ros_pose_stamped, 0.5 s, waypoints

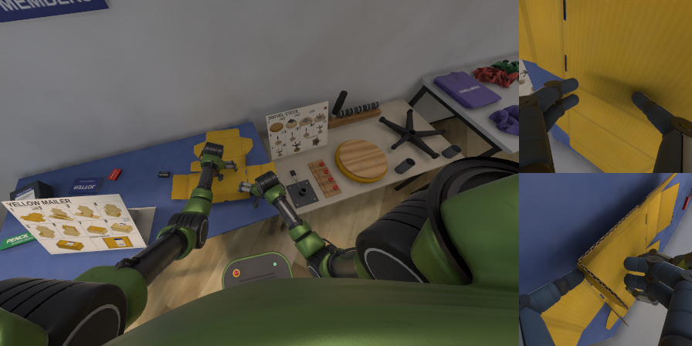R 473 -21 55, 40 60 -69, 23 67 71, 45, tips 0 -34 131, 12 29 130, -12 29 130. L 613 53 36, 16 -41 -90, -8 90 -43, 68, tips 0 43 143, 12 -42 144, -12 -42 144. Base. Camera 92 -15 903, 48 -10 -87, -20 -98 0
right_pose: {position: {x: 0.4732, y: -0.0211, z: 0.0547}, orientation: {x: 0.187, y: 0.901, z: 0.362, w: 0.146}}
right_gripper: {position: 0.0453}
right_thumb: {thumb_x: 0.0000, thumb_y: -0.0336, thumb_z: 0.1306}
right_index: {index_x: 0.0115, index_y: 0.0288, index_z: 0.1302}
right_middle: {middle_x: -0.0115, middle_y: 0.0288, middle_z: 0.1302}
left_pose: {position: {x: 0.6131, y: 0.0525, z: 0.0361}, orientation: {x: -0.058, y: 0.972, z: -0.217, w: 0.067}}
left_gripper: {position: 0.0680}
left_thumb: {thumb_x: 0.0000, thumb_y: 0.0429, thumb_z: 0.1434}
left_index: {index_x: 0.0115, index_y: -0.0422, index_z: 0.1443}
left_middle: {middle_x: -0.0115, middle_y: -0.0422, middle_z: 0.1443}
base: {forward: 0.0000, left: 0.0000, turn_left: 0.000}

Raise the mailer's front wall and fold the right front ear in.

right_pose: {position: {x: 0.5117, y: -0.0161, z: 0.0636}, orientation: {x: 0.180, y: 0.898, z: 0.370, w: 0.157}}
right_gripper: {position: 0.0265}
right_thumb: {thumb_x: 0.0000, thumb_y: -0.0205, thumb_z: 0.1267}
right_index: {index_x: 0.0115, index_y: 0.0291, index_z: 0.1303}
right_middle: {middle_x: -0.0115, middle_y: 0.0291, middle_z: 0.1303}
left_pose: {position: {x: 0.6079, y: 0.0480, z: 0.0216}, orientation: {x: -0.057, y: 0.968, z: -0.236, w: 0.058}}
left_gripper: {position: 0.0725}
left_thumb: {thumb_x: 0.0000, thumb_y: 0.0481, thumb_z: 0.1443}
left_index: {index_x: 0.0115, index_y: -0.0424, index_z: 0.1443}
left_middle: {middle_x: -0.0115, middle_y: -0.0424, middle_z: 0.1443}
base: {forward: 0.0000, left: 0.0002, turn_left: 0.000}
